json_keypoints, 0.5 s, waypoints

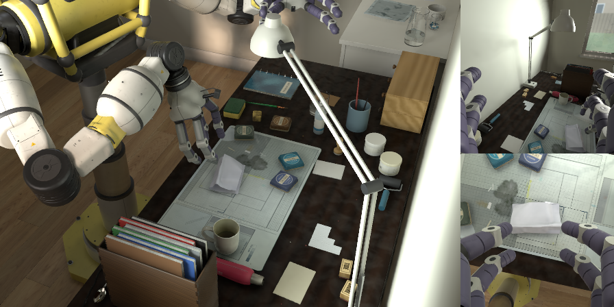R 566 -5 884, 30 16 -94, 46 -89 0, 89, tips 29 -58 235, 29 57 235, -29 58 235, -29 -57 235. L 663 350 1210, 61 -79 -7, -79 -61 3, 202, tips 29 117 235, 29 -117 234, -29 -117 234, -29 117 234. Camera 1443 -1003 1953, -48 60 -64, 79 61 -1
{"right": {"points": [529.6, -23.6, 996.5, 540.9, 43.8, 883.8, 590.6, -53.4, 883.5], "thumb": [29.5, -57.7, 234.7], "index": [29.5, 57.2, 235.0], "middle": [-29.5, 57.8, 234.7], "ring": [-29.5, -57.1, 234.8]}, "left": {"points": [589.9, 444.4, 1218.4, 575.6, 281.7, 1212.9, 750.7, 417.6, 1207.1], "thumb": [29.5, 116.9, 234.5], "index": [29.5, -116.9, 234.5], "middle": [-29.5, -116.9, 234.5], "ring": [-29.5, 116.9, 234.5]}}

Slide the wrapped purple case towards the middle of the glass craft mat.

{"done": true}
